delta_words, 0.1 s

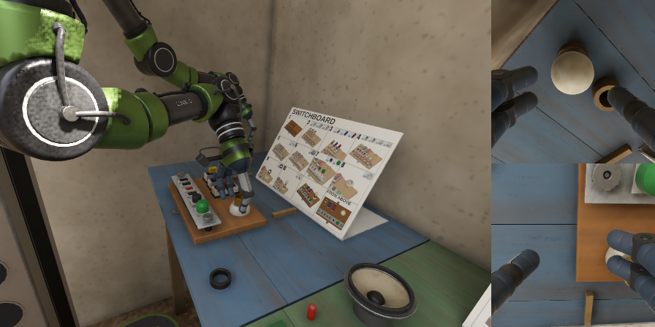R -17 297 526, 2 100 4, -54 -3 84, 53, tips 0 -36 145, 12 35 147, -12 35 147. L -8 300 1095, 0 100 0, 92 0 -40, 55, tips 0 37 146, 12 -35 146, -12 -36 147. Base. Camera 1226, 1 36 93, 100 -3 0

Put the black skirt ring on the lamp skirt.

R left 7 down 3 near 50 tipaway 3 cw 12 tipright 1 open 1t500500500i500500500m500500500 L right 0 close 1t500500500i500500500m500501500 B500500500
